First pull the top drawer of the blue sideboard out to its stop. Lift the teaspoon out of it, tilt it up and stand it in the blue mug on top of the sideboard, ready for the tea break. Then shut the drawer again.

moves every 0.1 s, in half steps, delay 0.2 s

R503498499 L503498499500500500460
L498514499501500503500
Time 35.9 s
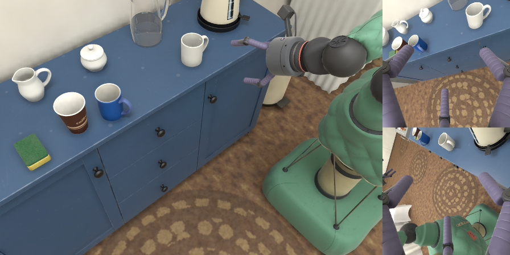C556 R622629520422553467480528594102e736582486 L540642398439554558568498573102e652576394

L489538499499500506500
R501496498 L480572496500500509500
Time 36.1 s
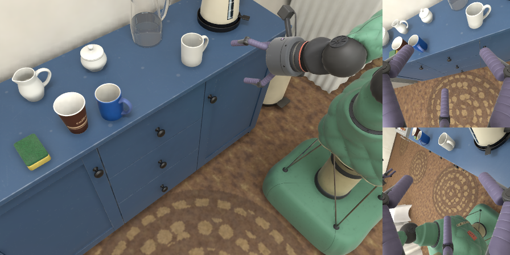C556 R622629520422553467480528594102e736582486 L540642398439554558568498573102e652576394

R501496498 L471600496500500513500
L466618496501498516500
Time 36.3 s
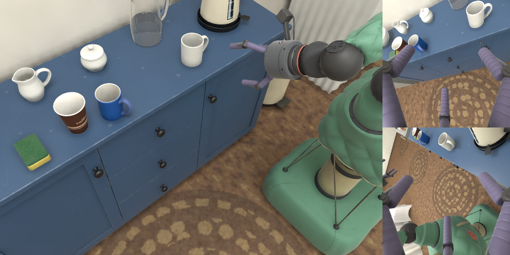C556 R622629520422553467480528594102e736582486 L539645398438553558568500573094e651577393

L466626496500498518500
L466628496500498518500
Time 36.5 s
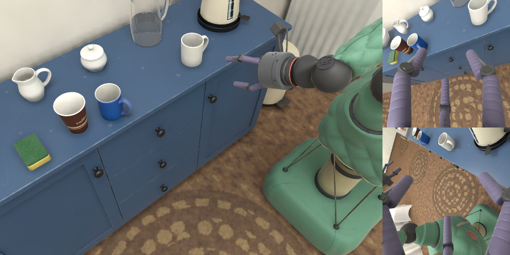C556 R622629520422553467480528594102e736582486 L536654398436551558568502573062e646578391

L466628496498498517500
L464628495498498517500
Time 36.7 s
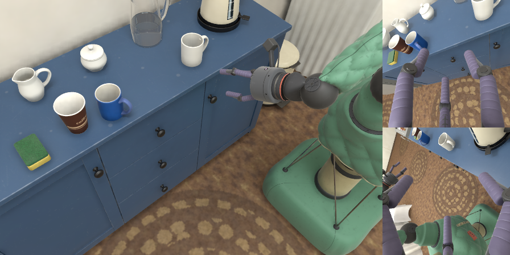C556 R622629520422553467480528594102e736582486 L533665398434547558568505573062e639580388

L466628496498498517500
L466628496500498518500
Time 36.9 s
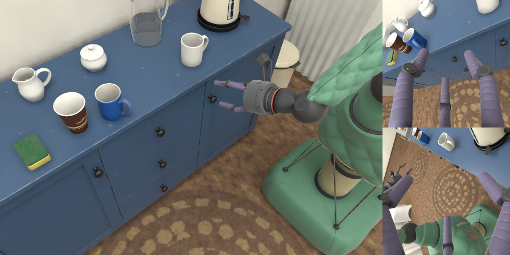C556 R622629520422553467480528594102e736582486 L530676397432544558568509573062e630584384

L466628496499498520500
L466628496499498520500
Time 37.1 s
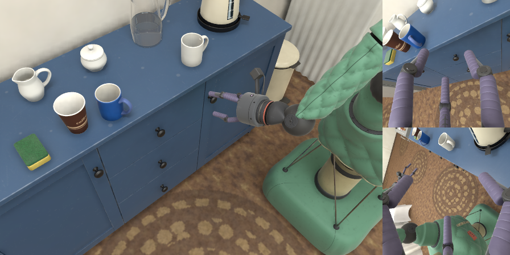C556 R622629520422553467480528594102e736582486 L527686397430541558567512573062e621589380

L466628496499498520500
L463626497500498518500
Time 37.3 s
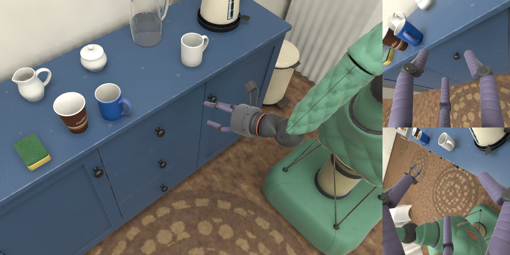C556 R622629520422553467480528594102e736582486 L524697397427538558566516573062e612597377

L462626498500498518500
L457622505500498518500
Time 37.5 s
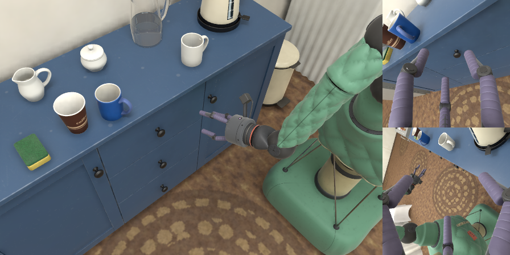C556 R622629520422553467480528594102e736582486 L521708397425534557565519573062e604606373

L451620512499498520500
L440612525499498515500
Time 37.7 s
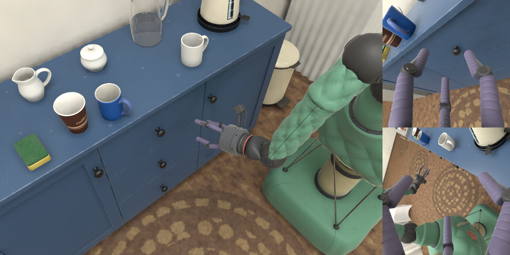C556 R622629520422553467480528594102e737582486 L518719397424530557564522573062e596616370

L430604535499498511500
L423588543
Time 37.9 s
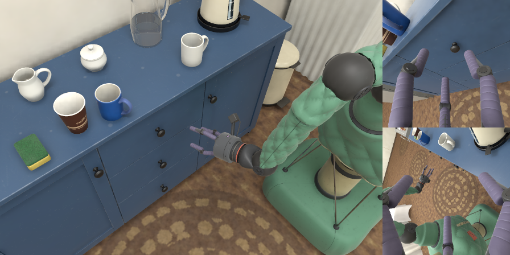C556 R622629520422553467480528594102e737582486 L513729398422526557563526574062e589627368

L421574551
L428554548
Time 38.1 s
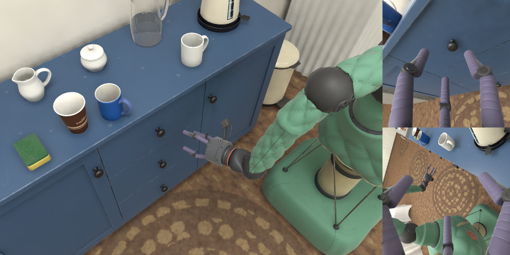C556 R622629520422553467480528594102e737582486 L507738401421524557562528574062e584638368

L441538539
L461520527
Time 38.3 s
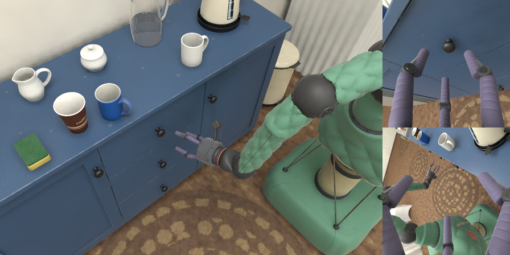C556 R622629520422553467480528594102e737582485 L501745405421524557562528574062e579646371

hold
L493498505
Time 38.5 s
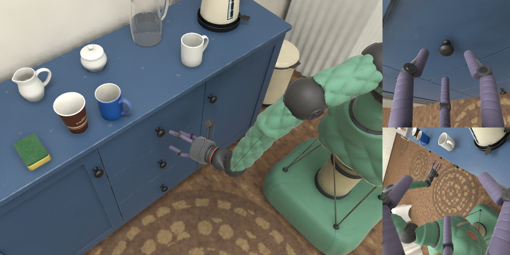C556 R622629520422553467480528594102e737582485 L497747408421524557562528574062e576651373

hold
hold
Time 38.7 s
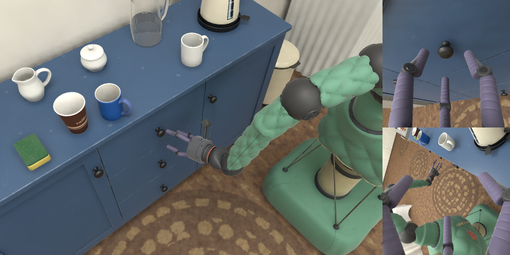C556 R622629520422553467480528594102e737582485 L494749409421524557561528574062e575653374

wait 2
L502494501
L503492499
hold
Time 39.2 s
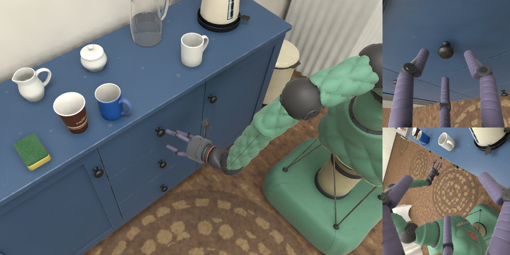C556 R622629520422553467480528594102e737582485 L494749410421524556561528574062e574653374

hold
hold
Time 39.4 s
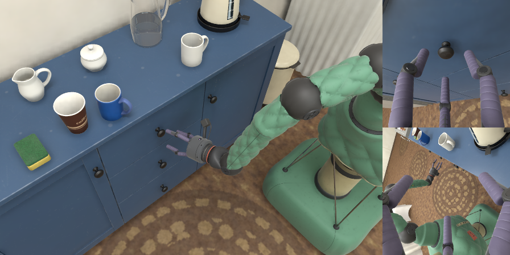C556 R622629520422553467480528594102e737582485 L494749410421524556561528574062e574652374

L486500509500500500492
L470504518
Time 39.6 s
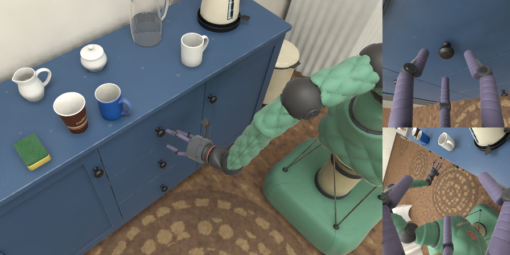C556 R622629520422553467480528594102e737582485 L494748410421524556561528574062e575652374

L457510527
L453512529
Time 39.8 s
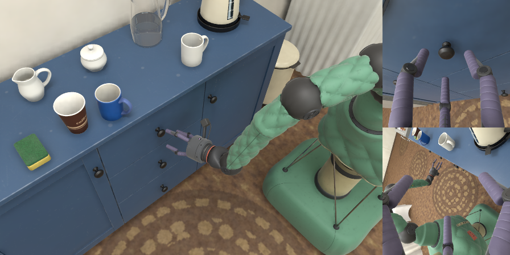C556 R622629520422553467480528594102e737582485 L493749410421524556561528574062e574652375

L457510527
L464508522
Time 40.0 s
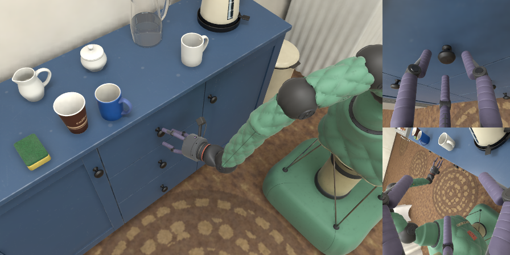C556 R622629520422553467480528594102e737582485 L489750413421524557561528574054e573654376

L477504513
L490500506
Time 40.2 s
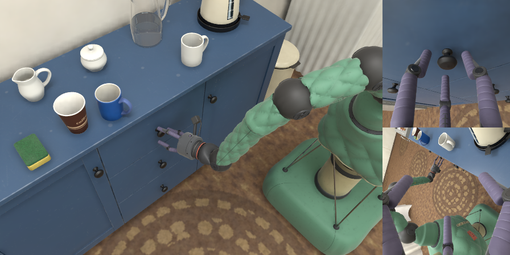C556 R622629520422553467480528594102e737582485 L486751414421524557561528574054e571657378

hold
L502496501500500500460
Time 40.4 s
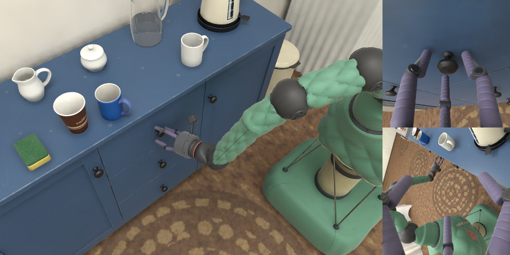C556 R622629520422553467480528594102e737582485 L483752416421524557561528574054e570658379

L502496501500500500460
L502496501500500500460
hold
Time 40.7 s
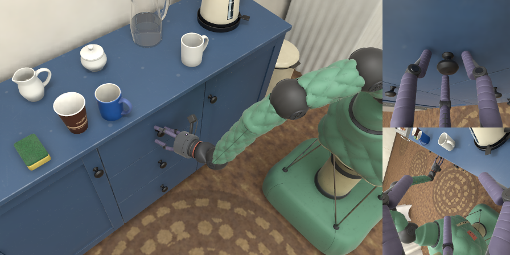C556 R622629520422553467480528594102e737582485 L483752416421524556561528574054e570659379

L503494499500500500460
L503494499500500500461
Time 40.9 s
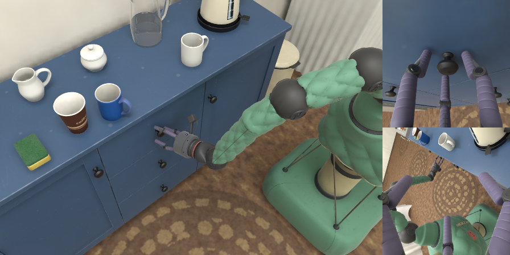C556 R622629520422553467480528594102e737582485 L483752416421524556561528574052e570659379

hold
hold
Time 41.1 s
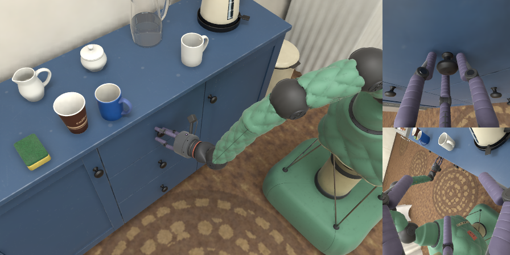C556 R622629520422553467480528594102e737582485 L483752416421524556561528574037e570659379

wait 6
L503492499
hold
hold
